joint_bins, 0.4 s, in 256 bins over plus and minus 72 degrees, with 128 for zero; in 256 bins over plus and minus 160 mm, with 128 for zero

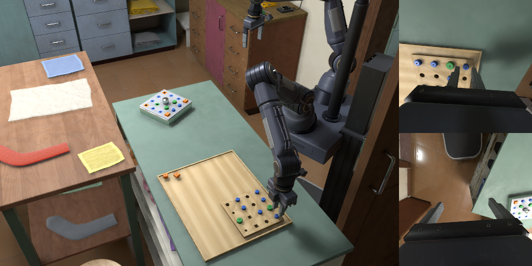R joints -33 32 5 75 -19 86 41, 445 -1 309, 0 0 -100, 0 100 0, 110. L joints 84 31 -49 93 43 56 -79, -139 603 62, 0 0 -100, -93 36 -1, 27. Torso joints 561. Base. Camera -536 1451 1157, 52 -57 -64, -74 -67 -1

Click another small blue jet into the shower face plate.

128 128 128 128 128 128 128 255 128 128 128 128 128 128 128 63 128 128 128 128
